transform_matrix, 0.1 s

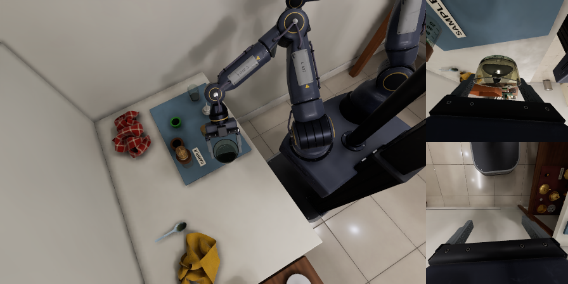R 445 -21 970, 0 0 -100, 0 100 0, 110. L 199 461 926, -63 26 -73, -38 -92 1, 95. Base. Camera -77 616 1667, 41 -17 -90, -54 -83 -9
right matrix: -1.000 0.000 -0.002 0.445 0.000 1.000 -0.001 -0.021 0.002 -0.001 -1.000 0.970; gripper: 0.110
left matrix: 0.672 -0.381 -0.635 0.199 -0.282 -0.924 0.257 0.461 -0.685 0.007 -0.729 0.926; gripper: 0.095
base: 0.000 0.000 0.000

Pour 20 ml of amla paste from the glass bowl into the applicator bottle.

right matrix: -1.000 0.000 -0.001 0.445 0.000 1.000 -0.001 -0.021 0.001 -0.001 -1.000 0.971
left matrix: 0.657 -0.307 -0.689 0.145 -0.215 -0.952 0.220 0.473 -0.723 0.003 -0.691 0.920; gripper: 0.084
